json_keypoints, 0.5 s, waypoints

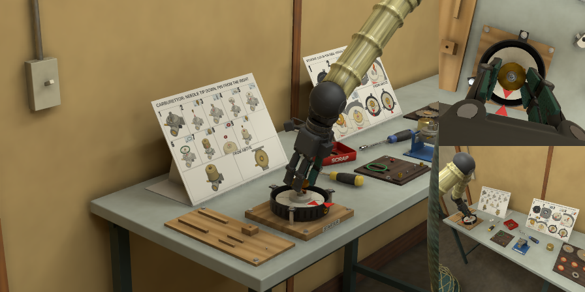R 613 -151 110, 31 -2 -95, -9 -100 -1, 46. Camera -314 1297 809, 60 -73 -34, -77 -63 -1
{"arm": {"points": [576.1, -148.9, 223.7, 616.2, -117.9, 110.0, 610.5, -184.1, 109.3]}}

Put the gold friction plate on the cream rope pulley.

{"arm": {"points": [575.5, -153.1, 217.5, 615.2, -128.1, 103.5, 610.1, -184.5, 103.4]}}
